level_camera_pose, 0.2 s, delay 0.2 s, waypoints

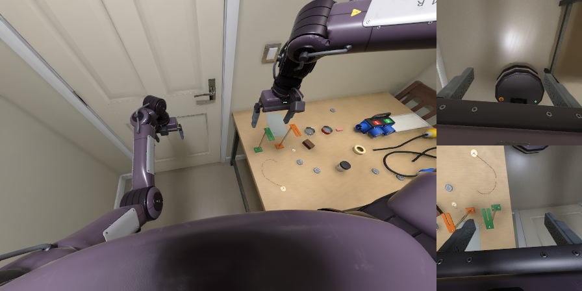R 185 386 354, 0 100 0, -99 0 -16, 110. L -241 589 430, 0 100 0, 99 0 16, 110. Base. Camera 770, 0 84 55, 100 0 0
R546597338500600500401500484110 L440647357500600500599500516110 B500500500

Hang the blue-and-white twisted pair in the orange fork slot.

R547599338500600500401500484110 L440650357500600500599500516110
